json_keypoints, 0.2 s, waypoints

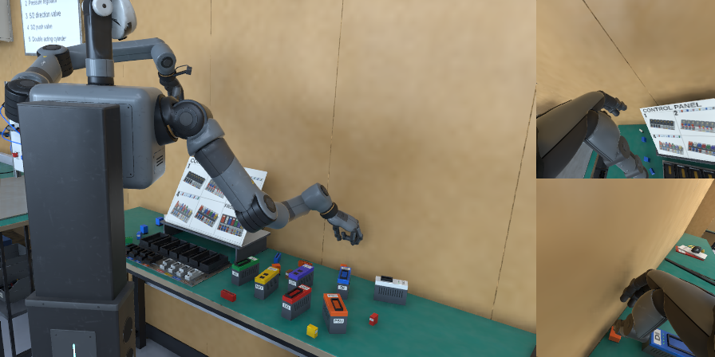R 403 -710 144, 39 -11 -91, -27 -96 0, 33, tips 17 22 124, 26 71 124, 6 72 125, -13 40 67. L 605 -51 551, 0 0 -100, -100 0 0, 96, tips 17 13 122, 29 -106 123, 6 -107 125, -18 -107 121. Base. Camera -993 -445 694, 97 2 -24, 3 -100 4
{"right": {"points": [356.1, -696.8, 254.2, 410.0, -684.4, 144.5, 395.7, -735.2, 144.4], "thumb": [16.5, 22.2, 123.6], "index": [25.7, 71.3, 124.4], "middle": [5.6, 71.8, 124.8], "ring": [-13.1, 40.1, 66.6]}, "left": {"points": [604.7, -51.5, 671.0, 546.6, -51.5, 551.0, 662.6, -51.5, 551.0], "thumb": [16.9, 12.6, 122.0], "index": [29.1, -106.0, 123.5], "middle": [5.6, -106.9, 124.6], "ring": [-18.0, -107.0, 121.0]}, "base": [0.0, 0.0, 0.000]}

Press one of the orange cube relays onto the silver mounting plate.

{"right": {"points": [356.2, -696.9, 231.9, 410.1, -684.7, 122.3, 395.9, -735.3, 122.2], "thumb": [16.6, 22.2, 123.6], "ring": [-13.3, 40.2, 66.2]}, "left": {"points": [604.8, -51.7, 670.9, 546.7, -51.6, 550.9, 662.7, -51.6, 550.9]}, "base": [0.0, 0.0, -0.001]}
